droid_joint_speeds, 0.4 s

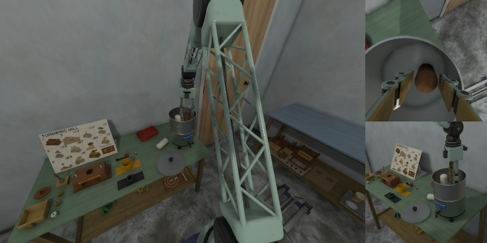R joints 19 37 94 0 48 -163, 796 -264 1041, 0 0 -100, -58 -81 0, 61. Torso joints 143. Camera 57 169 1588, 71 -38 -59, -47 -88 0

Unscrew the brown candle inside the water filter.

[0.00, 0.00, 0.00, 0.00, 0.00, 1.44, 0.65, 0.000]
